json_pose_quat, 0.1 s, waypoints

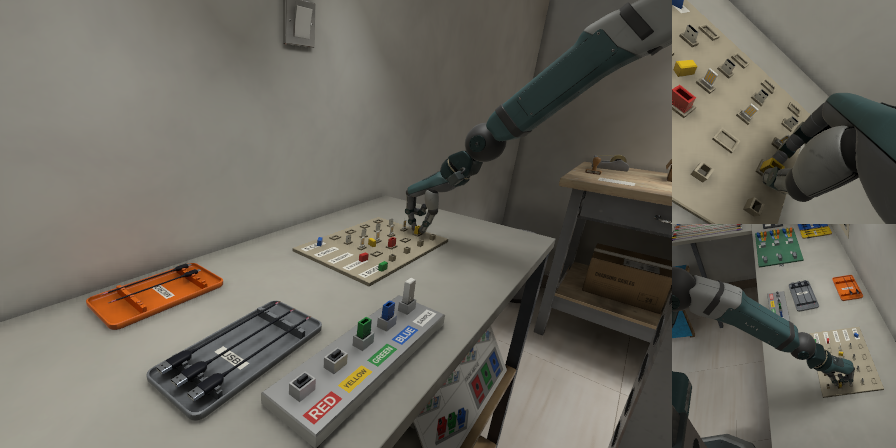R 37 -603 29, 0 0 -100, -6 -100 0, 0, tips 16 36 124, 16 56 125, 6 44 72. Base. Camera 796 -227 328, -72 -60 -35, -65 76 5
{"arm": {"position": [0.037, -0.603, 0.029], "rotation": [0.001, 0.999, -0.032, 0.000], "gripper": 0.000, "thumb": [0.016, 0.036, 0.124], "index": [0.016, 0.056, 0.125], "middle": [0.006, 0.044, 0.072]}, "base": [0.000, 0.000, 0.000]}

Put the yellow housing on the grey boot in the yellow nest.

{"arm": {"position": [0.037, -0.603, 0.031], "rotation": [0.001, 0.999, -0.033, 0.000], "gripper": 0.001, "thumb": [0.016, 0.040, 0.123], "index": [0.017, 0.052, 0.123], "middle": [0.006, 0.044, 0.067]}}
